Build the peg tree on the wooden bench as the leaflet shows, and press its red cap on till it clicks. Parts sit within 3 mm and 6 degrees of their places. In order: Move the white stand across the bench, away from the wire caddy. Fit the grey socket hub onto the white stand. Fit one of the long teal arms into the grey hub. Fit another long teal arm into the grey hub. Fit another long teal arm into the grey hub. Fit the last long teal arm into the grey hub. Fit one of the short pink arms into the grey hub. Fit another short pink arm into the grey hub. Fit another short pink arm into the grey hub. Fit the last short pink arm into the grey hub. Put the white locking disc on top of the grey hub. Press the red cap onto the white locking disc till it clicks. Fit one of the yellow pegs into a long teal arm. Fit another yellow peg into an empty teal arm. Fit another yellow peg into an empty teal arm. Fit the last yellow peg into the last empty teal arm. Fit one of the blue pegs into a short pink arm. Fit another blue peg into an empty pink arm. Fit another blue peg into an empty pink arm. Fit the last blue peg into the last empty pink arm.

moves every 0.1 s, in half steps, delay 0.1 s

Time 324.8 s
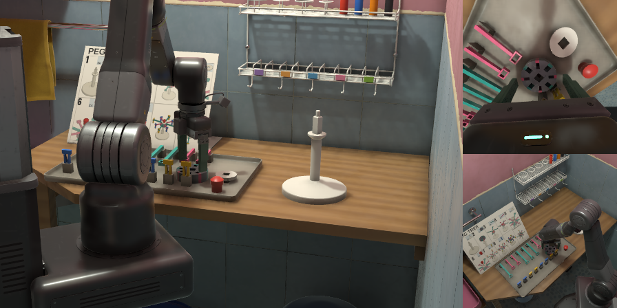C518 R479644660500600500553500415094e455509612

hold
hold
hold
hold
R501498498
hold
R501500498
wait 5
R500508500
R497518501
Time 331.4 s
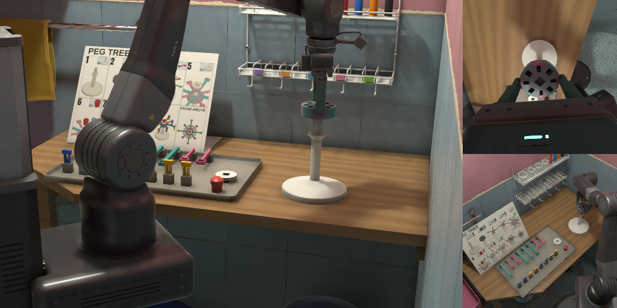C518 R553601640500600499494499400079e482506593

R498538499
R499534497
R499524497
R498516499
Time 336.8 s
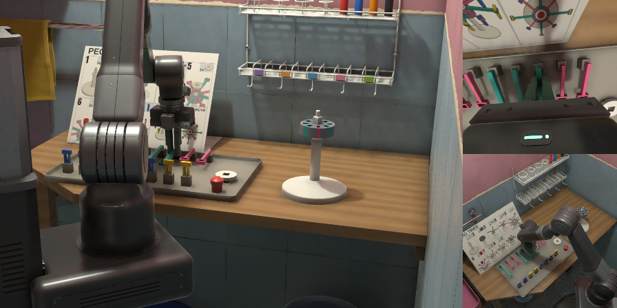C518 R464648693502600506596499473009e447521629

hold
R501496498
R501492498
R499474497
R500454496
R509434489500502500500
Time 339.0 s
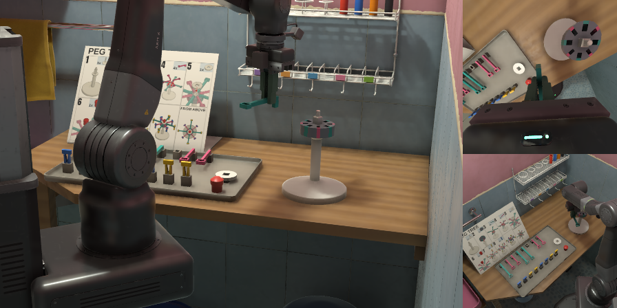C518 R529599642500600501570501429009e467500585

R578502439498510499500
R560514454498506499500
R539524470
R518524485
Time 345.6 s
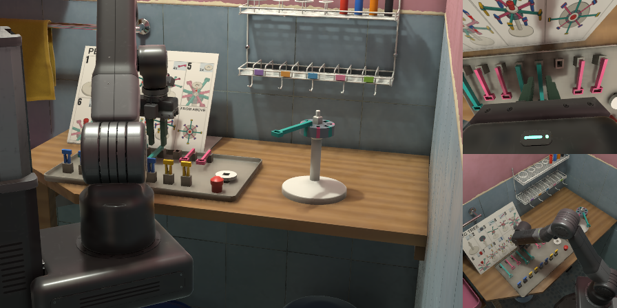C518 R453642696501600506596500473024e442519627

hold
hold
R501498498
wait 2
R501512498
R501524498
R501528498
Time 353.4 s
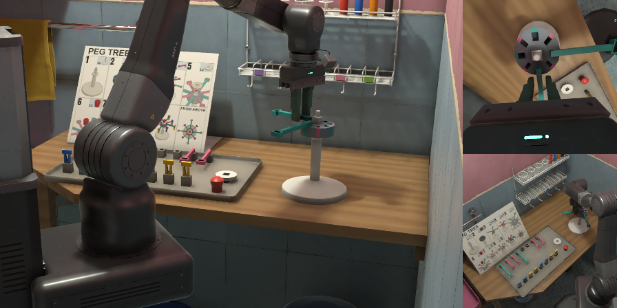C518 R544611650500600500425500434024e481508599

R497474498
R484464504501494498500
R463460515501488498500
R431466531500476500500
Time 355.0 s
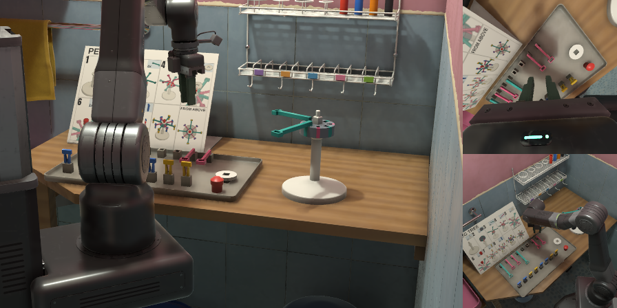C518 R469612686504600503565500424024e449506607

R398556546503432499500
R406570544502440501500
R415580541502448501500
R435582531502460501500
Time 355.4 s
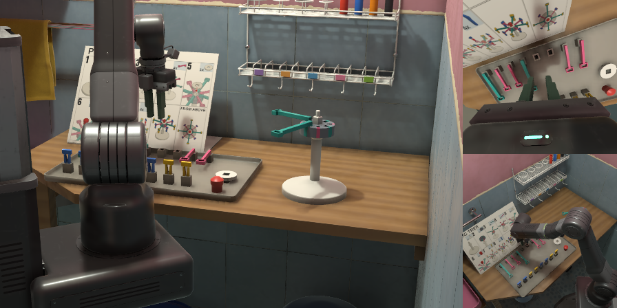C518 R448627696503600505592499460024e440513619

R458580519502472501500
R480564509502484501500
R493544503
R500522500
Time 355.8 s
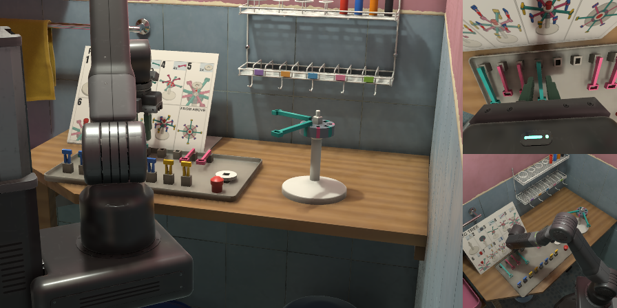C518 R442641699502600506596500474024e436520627

R501508498
hold
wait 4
R503498499
hold
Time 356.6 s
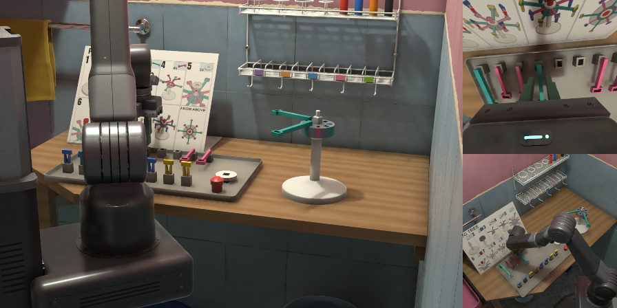C518 R442642699502600506596500473024e436520628

hold
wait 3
R501512498
R501526498
R499528497
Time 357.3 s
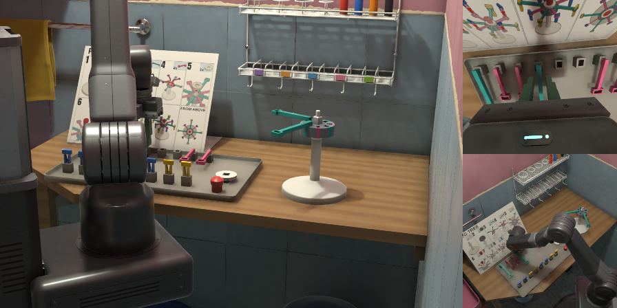C518 R442645699502600506596500473024e436521630

R499522497502500501476
R501512498
hold
hold
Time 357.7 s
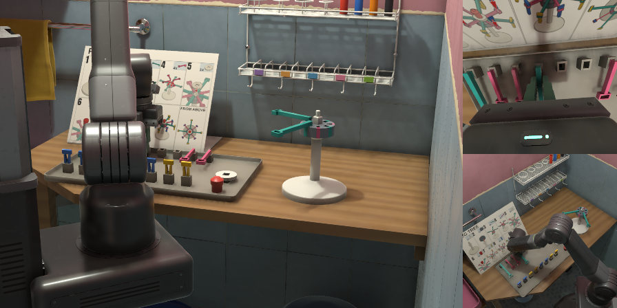C518 R442648699501600506596500473009e436523631

hold
R500496500
R500490500
R499474497
R502454497
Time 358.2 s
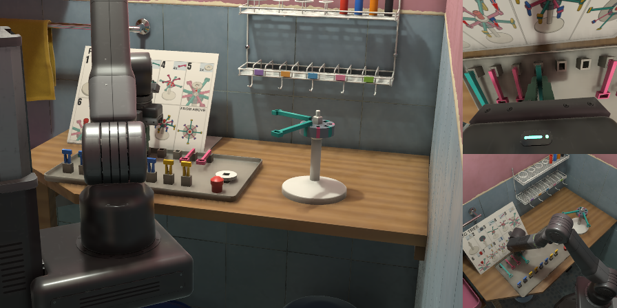C518 R442646699501600506596500473009e436522630

R512430491500498500500
R525412485500494500500
R545406471498488499500
R563406461498484499500
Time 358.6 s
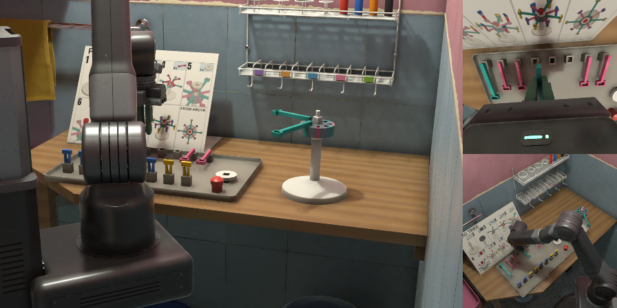C518 R448628696501600506598500478009e440513619

R579414454498480499500
R587422447498478499500
R593430446497478501500
R595434445497476501500
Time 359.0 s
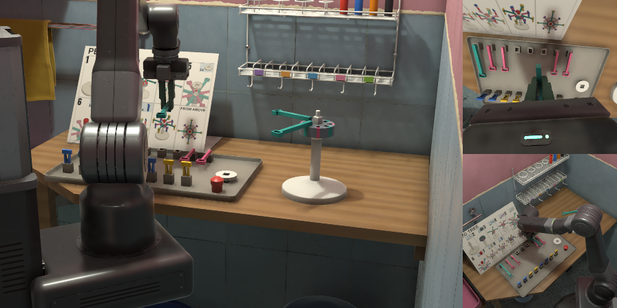C518 R466611685500600506600501494009e448505604

R596440443497474498500
R599444440497474498500
R601450439498472499500
R604452438498472499500
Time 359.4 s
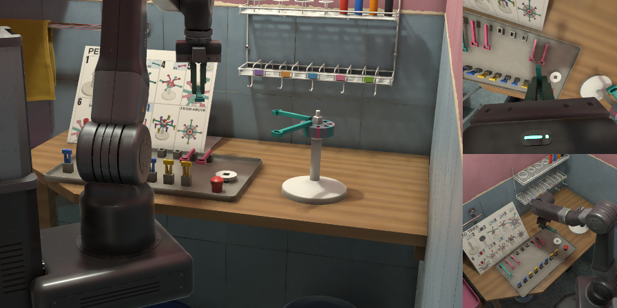C518 R487599673499600505599501514009e455501593

R604456438497472498500
R604462438497472498500
R607466438497472498500
R609468437498472499500
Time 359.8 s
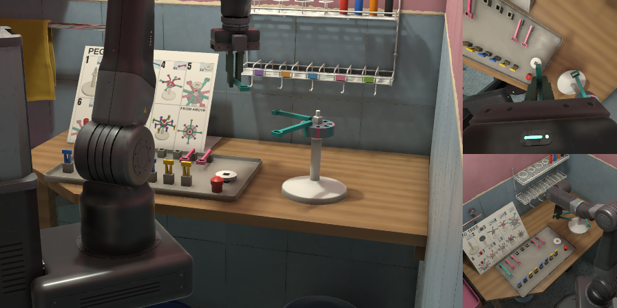C518 R510590660499600503594500534009e460499587

R610474435499472497500
R610480435498474496500
R610488435497476498500
R610496435498478499500
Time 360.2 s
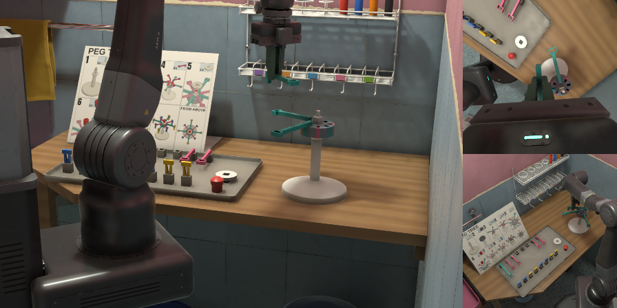C518 R533585646499600501585500552009e468500586

R610510435499480497500
R607522438498480496500
R592544447497484498500
R571562459498488499500
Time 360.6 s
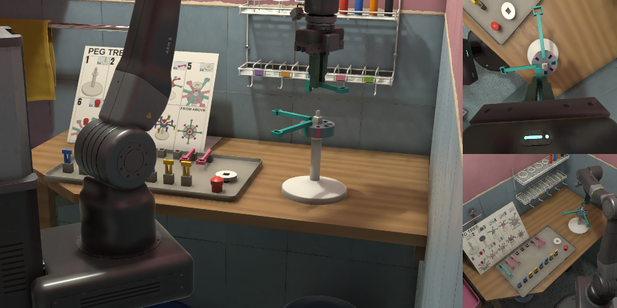C518 R556590634499600500577501564009e480504588

R544566473
R520558486501498498500
R505540496
R500524500
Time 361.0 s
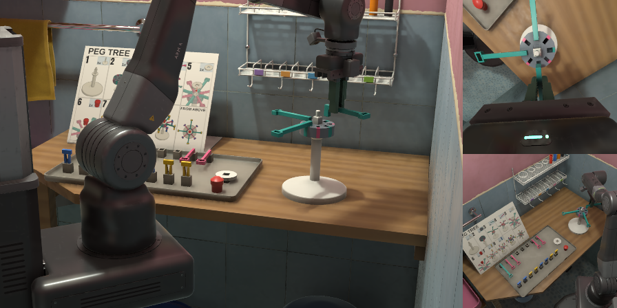C518 R562602630499600500575500566009e486507590

R500514500
R498508499
hold
R498500499
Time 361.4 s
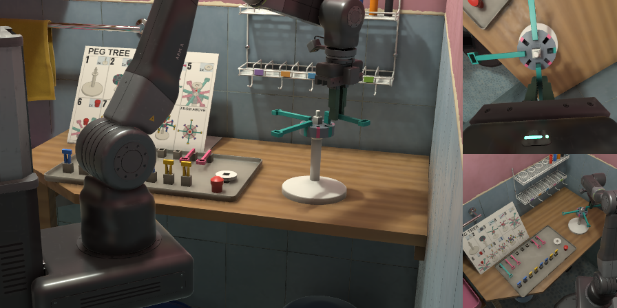C518 R562605630500600500575500566009e487508591

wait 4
R497498498
hold
R496498500
hold
hold
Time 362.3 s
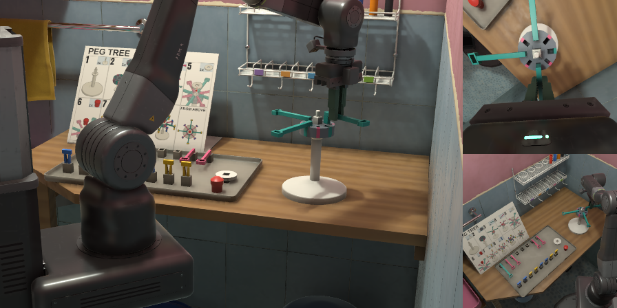C518 R562605630500600500575500566009e487508591

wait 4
R499502497
R499504497
R499506497
R498508499
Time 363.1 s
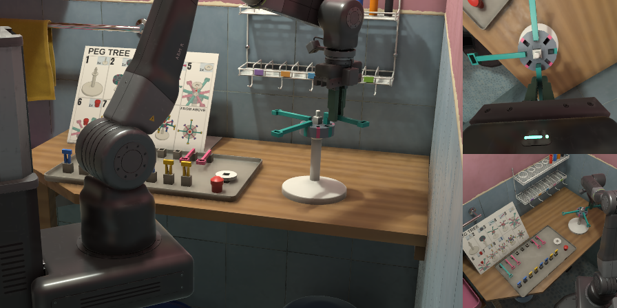C518 R562606630500600500575500566009e487508591

R498510499
R498510499
R498510499
R499510497
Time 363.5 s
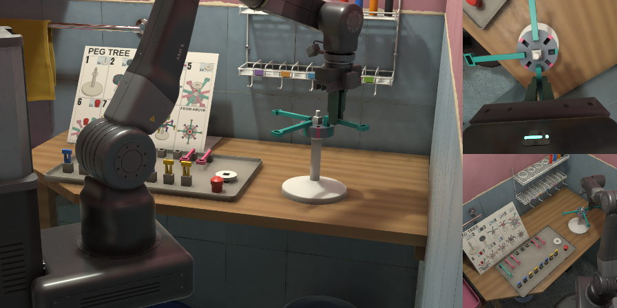C518 R562608630500600500575500566009e488508592

R499510497
R498510499
R498510499
hold
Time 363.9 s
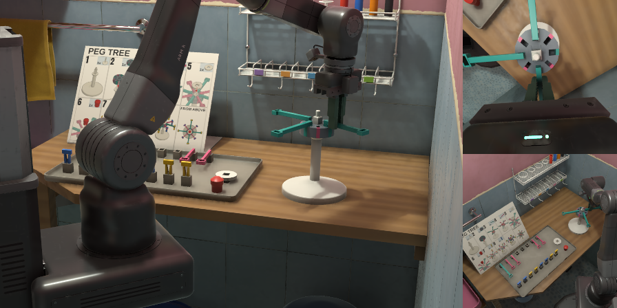C518 R562610630500600500575500566009e489509593

hold
hold
R498500499500500500515
hold
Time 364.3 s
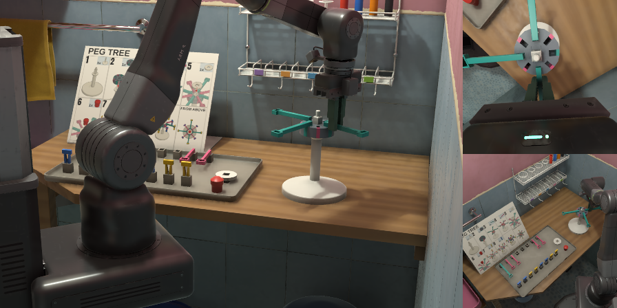C518 R562611630500600501575500566009e489509593

hold
hold
hold
hold
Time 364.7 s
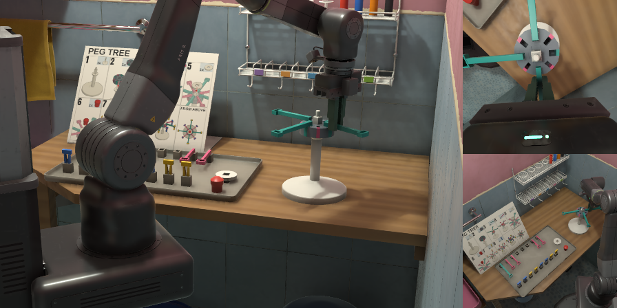C518 R562611630499600501575500566021e489509593

hold
hold
hold
R498488499
R498474499
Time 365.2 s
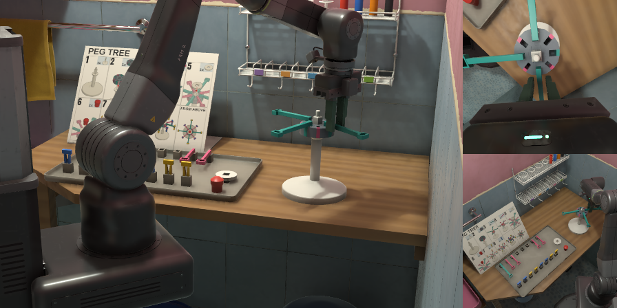C518 R562610630499600500575500566024e489509592

R485452505500494500500
R469434514500488500500
R438432530500480500500
R408446545500474500500
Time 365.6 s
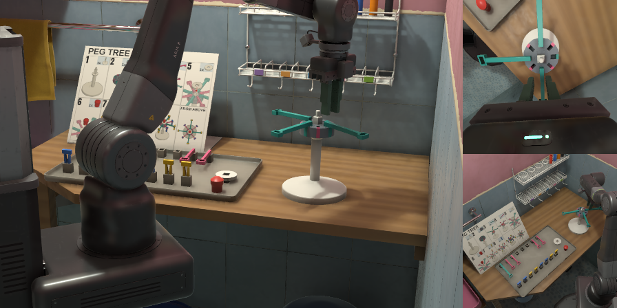C518 R555598634500600501569500572024e481505589

R389464553498468499500
R386478555498464499500
R385490557500460500500
R384496559500456500500
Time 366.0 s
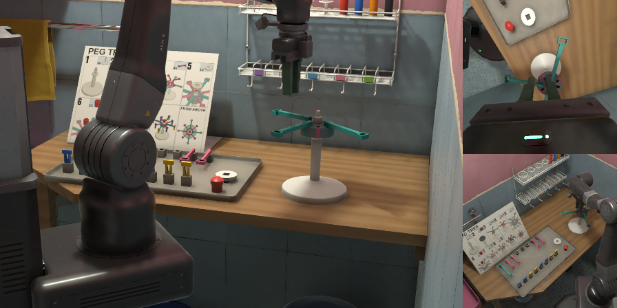C518 R531593646501600499548500588024e467500587

R384502559500454500500
R384508559500452500500
R385512557500450500500
R385514557501448498500
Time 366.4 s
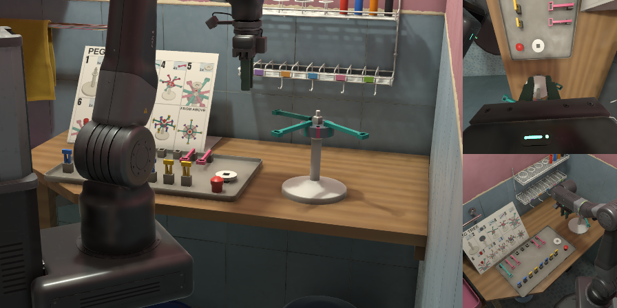C518 R506594659502600499513501599024e459499587

R385518557503446499500
R384522559502446501500
R385526560500446500500
R386528558500446500500
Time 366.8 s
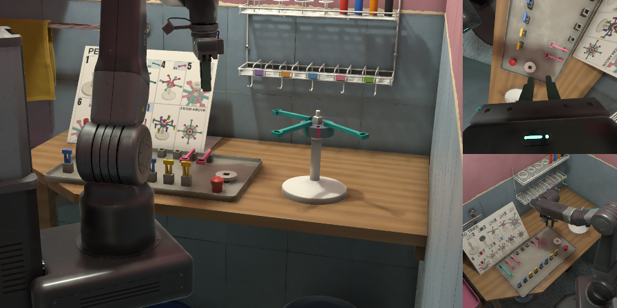C518 R481599671504600500473501596024e452500592

R387530556503448499500
R389532557503448499500
R389536557502448501500
R389540557502450501500
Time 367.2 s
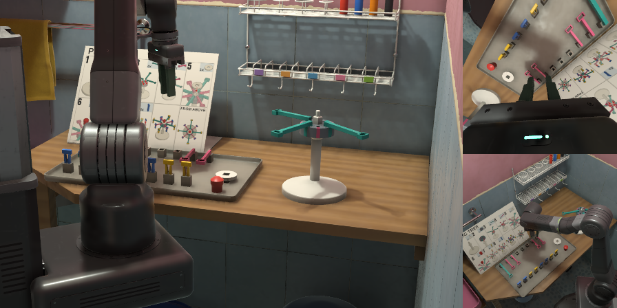C518 R456606684504600502438501579024e444503601

R392544557502452501500
R392548557503454499500
R395554556503456499500
R396560554502460501500
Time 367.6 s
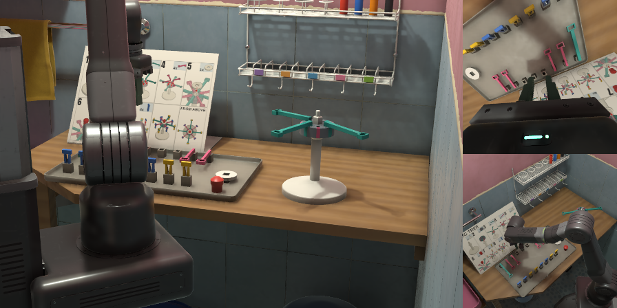C518 R432616696504600504415501553024e434510614

R402568551502464501500
R409576548502468501500
R426578538503474502500
R447578527502482501500
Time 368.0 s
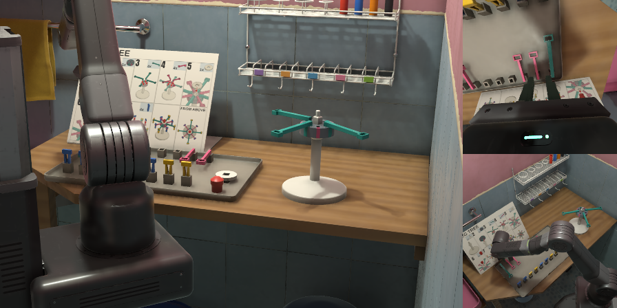C518 R413631706503600506405501531024e423521626

R472564516502490501500
R489546507
R499522502
R500508500
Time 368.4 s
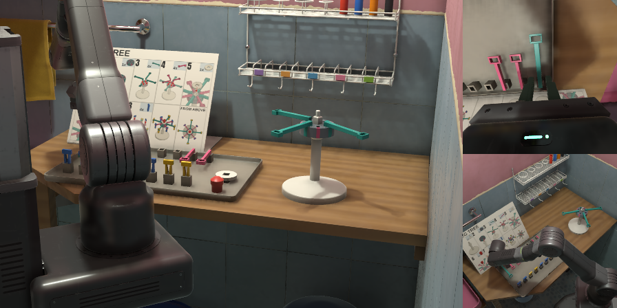C518 R408642708502600506404500527024e419527631

hold
hold
R503500499
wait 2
R505498499
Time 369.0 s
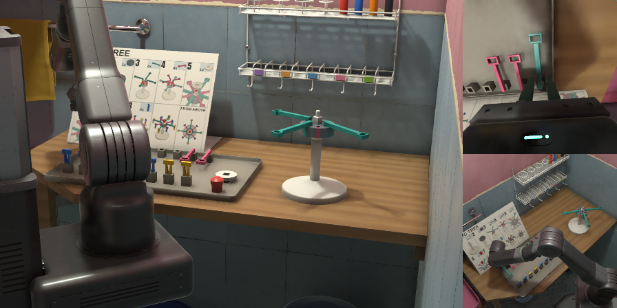C518 R408642708502600506404500527024e419528631

hold
hold
R501500498
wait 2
R501510498
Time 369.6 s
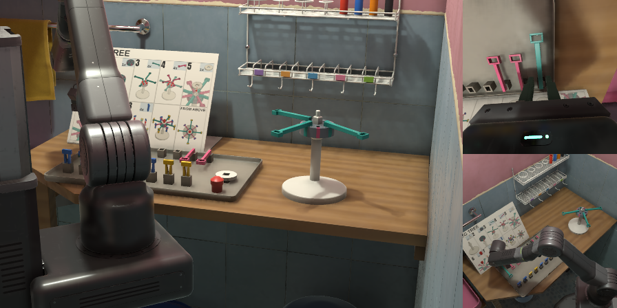C518 R409642708502600506404500527024e419527632

R500522500
R500528500
R501524498500500500476
R503514499
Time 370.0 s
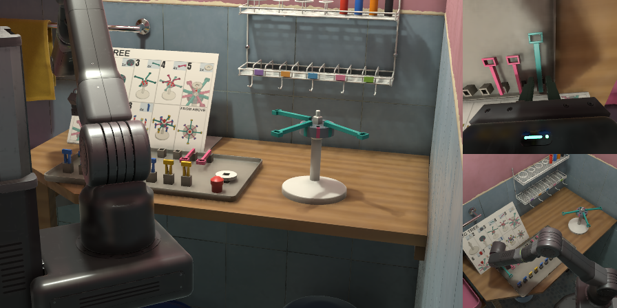C518 R409647708502600506404500527024e418530634

hold
R501498498
hold
hold
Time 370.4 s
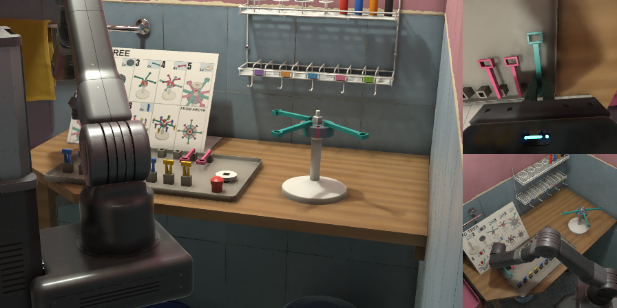C518 R409648709502600506404500527009e418530634

hold
R501496498
R501492498
R501476498
R502458497
R511434493500510500500
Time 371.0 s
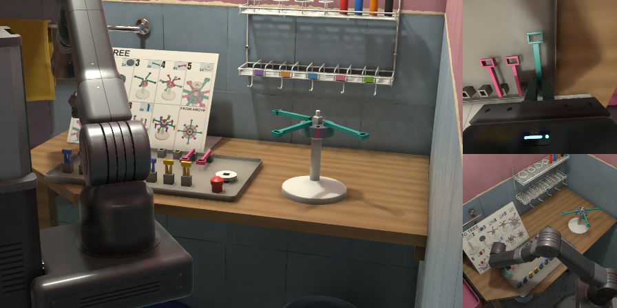C518 R409645709502600506404500527009e419528632

R526418488500522500500
R552412480499536502500
R574416469497548501500
R590426465497558501500
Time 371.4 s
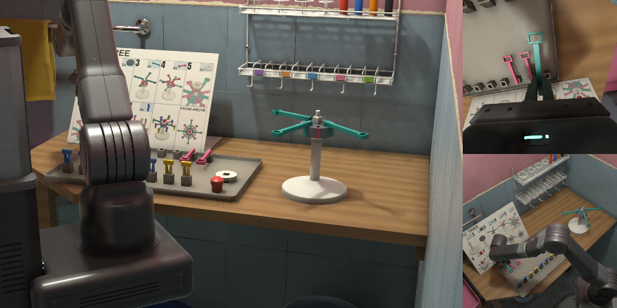C518 R415630706502600506409500542009e424521625

R597436462498566499500
R603444459500572500500
R605450456500576500500
R607454457499580502500
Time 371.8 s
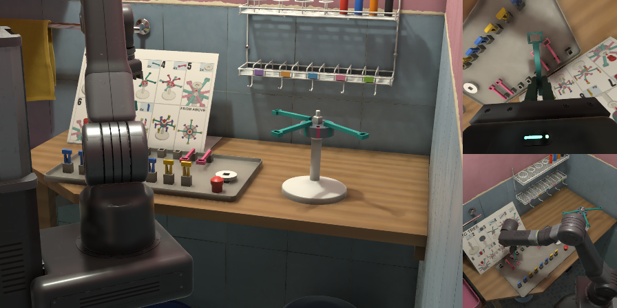C518 R435615698504600504439499579009e435511615

R609460458497582501500
R607464457497584501500
R604468457500584500500
R604470457500584500500
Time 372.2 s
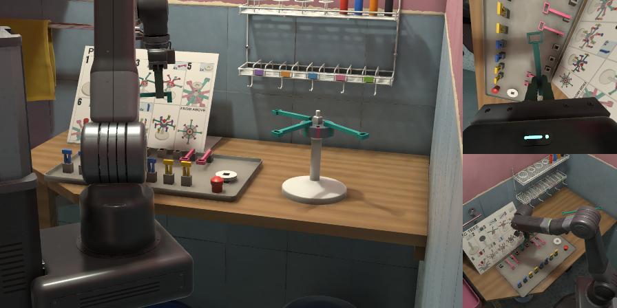C518 R461606688504600500504500600009e447505605

R603474459499586502500
R603476459499586502500
R602478458500584500500
R602480458500584500500
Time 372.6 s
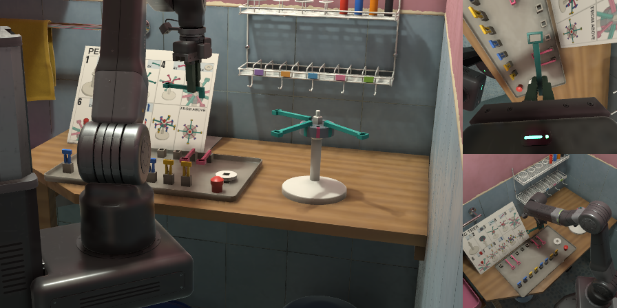C518 R481601681502600498557500582009e453504601

R604480457500586500500
R609482458501586498500
R610484456501584498500
R610488456503582499500
